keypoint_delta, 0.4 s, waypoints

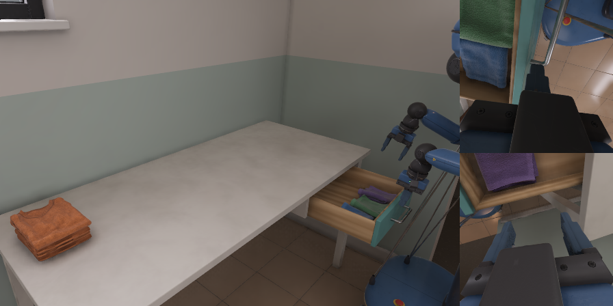R 769 611 1436, -20 96 17, -72 -26 64, 75. L 696 694 1136, -11 99 10, 74 15 -66, 0. Base. Camera 1484, 1 40 92, 100 -2 0

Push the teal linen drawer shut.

R526489533491503508488488513 L503539496496499505497498505 B500500500
